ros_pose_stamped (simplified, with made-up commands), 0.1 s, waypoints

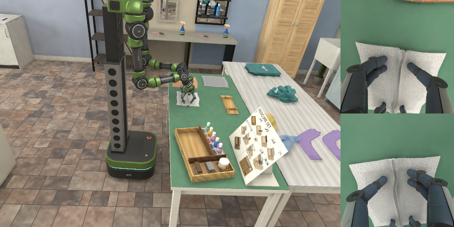R 485 -65 841, -2 0 -100, -100 -2 2, 42, tips 0 -30 145, 12 29 146, -12 29 146. L 481 96 841, -2 0 -100, 100 2 -2, 42, tips 0 30 146, 12 -29 147, -12 -29 147. Base. Camera 320 -1800 1866, 1 83 -56, 100 3 7
right_pose: {position: {x: 0.4850, y: -0.0649, z: 0.8409}, orientation: {x: 0.714, y: -0.700, z: -0.006, w: 0.009}}
right_gripper: {position: 0.0424}
right_thumb: {thumb_x: 0.0000, thumb_y: -0.0303, thumb_z: 0.1453}
right_index: {index_x: 0.0115, index_y: 0.0290, index_z: 0.1464}
right_middle: {middle_x: -0.0115, middle_y: 0.0293, middle_z: 0.1462}
left_pose: {position: {x: 0.4807, y: 0.0956, z: 0.8411}, orientation: {x: -0.699, y: -0.715, z: 0.008, w: 0.008}}
left_gripper: {position: 0.0423}
left_thumb: {thumb_x: 0.0000, thumb_y: 0.0301, thumb_z: 0.1455}
left_index: {index_x: 0.0115, index_y: -0.0294, index_z: 0.1466}
left_middle: {middle_x: -0.0115, middle_y: -0.0292, middle_z: 0.1467}
base: {forward: 0.0000, left: 0.0000, turn_left: 0.000}

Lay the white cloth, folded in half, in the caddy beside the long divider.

right_pose: {position: {x: 0.4851, y: -0.0649, z: 0.8406}, orientation: {x: 0.714, y: -0.700, z: -0.008, w: 0.005}}
right_gripper: {position: 0.0421}
right_thumb: {thumb_x: 0.0000, thumb_y: -0.0307, thumb_z: 0.1452}
right_index: {index_x: 0.0115, index_y: 0.0286, index_z: 0.1464}
right_middle: {middle_x: -0.0115, middle_y: 0.0290, middle_z: 0.1462}
left_pose: {position: {x: 0.4808, y: 0.0956, z: 0.8398}, orientation: {x: -0.698, y: -0.716, z: 0.007, w: 0.006}}
left_gripper: {position: 0.0424}
left_thumb: {thumb_x: 0.0000, thumb_y: 0.0301, thumb_z: 0.1451}
left_index: {index_x: 0.0115, index_y: -0.0299, index_z: 0.1467}
left_middle: {middle_x: -0.0115, middle_y: -0.0295, middle_z: 0.1469}
base: {forward: 0.0004, left: -0.0003, turn_left: 0.000}
